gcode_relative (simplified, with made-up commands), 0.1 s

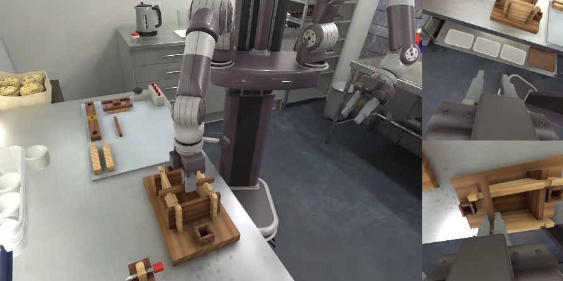R 575 -297 160, 1 0 -100, -93 -37 -1, 11. L 397 206 273, 31 -59 -75, -89 -46 0, 36. Base. Camera 1088 -285 673, -81 7 -58, 5 100 4

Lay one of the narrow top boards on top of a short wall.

T1 G91 G1 X4.9 Y5.0 Z-1.3 A0.0 B0.0 C0.0 S0.0
